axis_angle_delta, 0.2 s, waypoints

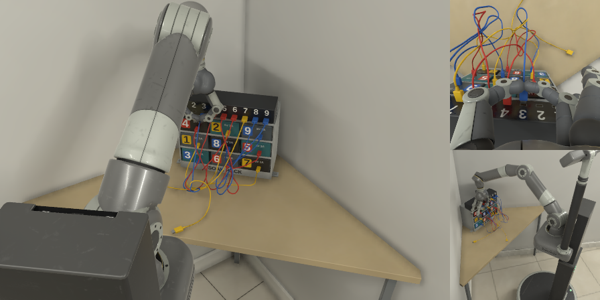R 709 -20 242, -8 -4 -100, 13 99 -5, 0, tips 0 -12 158, 30 110 168, 0 7 161, -30 111 167. Base. Camera -419 -239 955, 80 10 -59, 12 -99 -1

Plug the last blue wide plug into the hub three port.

position: 0.4 -0.1 0.0; rotation: 0.35 -0.86 0.38 0.1; thumb: 0.0 0.7 -0.4; index: 0.0 -0.4 0.2; middle: 0.0 -1.3 -0.8; ring: 0.0 -0.4 0.3
base: 0.0 0.0 0.0
